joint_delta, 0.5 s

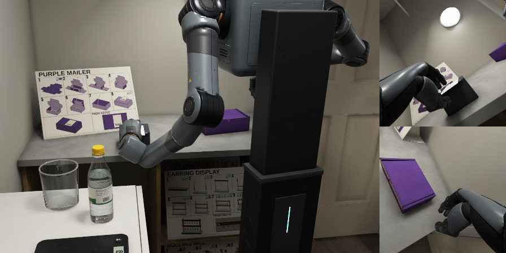R joints 19 60 -36 106 54 -58 11, 549 -271 1001, -15 -8 -99, 87 47 -17, 24, tips 17 27 123, 25 66 125, 6 67 125, -14 67 121. L joints -42 11 6 91 -25 46 34, 340 364 934, 78 -13 -61, -60 11 -79, 30, tips 17 -24 123, 26 -70 125, 6 -70 124, -15 -70 121. Torso joints 846. Base. Camera -1048 625 1457, 89 -31 -33, -32 -95 2

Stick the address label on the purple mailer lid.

R500501501501501499500499t500500500i500500500m500500500r500500500 L534510484498511462493489t500495499i500504500m500502499r500502500 T499 B500500500
